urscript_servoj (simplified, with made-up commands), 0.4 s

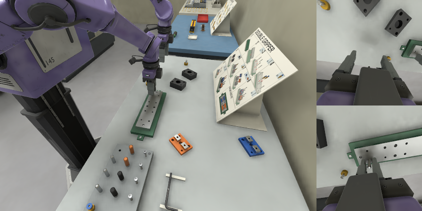R joints 118 -15 51 81 -32 -65 89, 429 114 56, 0 -1 -100, 3 -100 1, 20. L joints 157 7 -13 119 9 -42 -2, 427 343 122, 0 0 -100, 0 -100 0, 76. Torso joints 773. Base. Camera 606 -409 471, -20 71 -68, 96 27 0
right: servoj([2.0535, -0.2541, 0.8968, 1.4205, -0.5513, -1.1406, 1.5530])
right: rq_move(199)
left: servoj([2.7396, 0.1264, -0.2346, 2.0804, 0.1569, -0.7410, -0.0425])
left: rq_move(49)
set_torso([0.773])
set_base([0.000, 0.000, 0.0000])

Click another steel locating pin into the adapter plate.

right: servoj([2.1322, -0.1762, 0.9571, 1.4837, -0.5134, -1.2183, 1.5721])
left: servoj([2.7407, 0.1258, -0.2344, 2.0814, 0.1571, -0.7410, -0.0421])
set_base([0.000, 0.000, -0.0002])
